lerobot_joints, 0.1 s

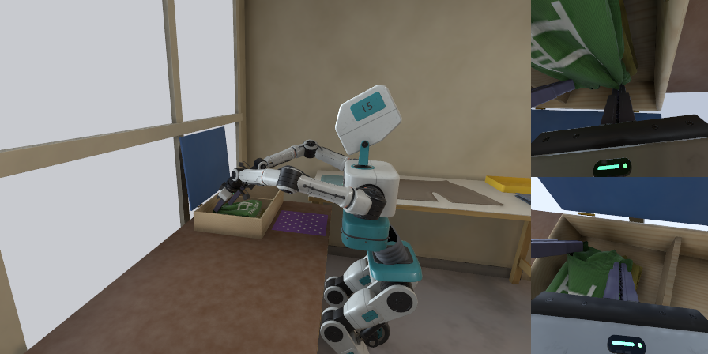R joints 111 16 -125 65 -65 35 36, 717 -56 83, 55 35 -76, 20 -94 -28, 3. L joints 108 13 -120 56 -71 43 37, 743 65 92, 57 -26 -78, 15 97 -21, 2. Torso joints 203. Base. Camera 173 1303 631, 24 -93 -27, -97 -25 0
{"right_j1.pos": 111.5, "right_j2.pos": 16.2, "right_j3.pos": -125.0, "right_j4.pos": 65.2, "right_j5.pos": -65.1, "right_j6.pos": 34.8, "right_j7.pos": 35.9, "right_grip.pos": 2, "left_j1.pos": 108.2, "left_j2.pos": 12.6, "left_j3.pos": -119.6, "left_j4.pos": 55.6, "left_j5.pos": -71.4, "left_j6.pos": 42.6, "left_j7.pos": 36.5, "left_grip.pos": 2, "t1.pos": 203.4, "forward.pos": 0.0, "left.pos": 0.0, "turn_left.pos": 0.0}

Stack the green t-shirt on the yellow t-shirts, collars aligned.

{"right_j1.pos": 111.9, "right_j2.pos": 16.5, "right_j3.pos": -124.7, "right_j4.pos": 65.2, "right_j5.pos": -64.8, "right_j6.pos": 35.5, "right_j7.pos": 35.4, "right_grip.pos": 0, "left_j1.pos": 108.1, "left_j2.pos": 12.6, "left_j3.pos": -119.6, "left_j4.pos": 55.6, "left_j5.pos": -71.4, "left_j6.pos": 42.7, "left_j7.pos": 36.4, "left_grip.pos": 0, "t1.pos": 203.4, "forward.pos": 0.1, "left.pos": 0.0, "turn_left.pos": 0.0}
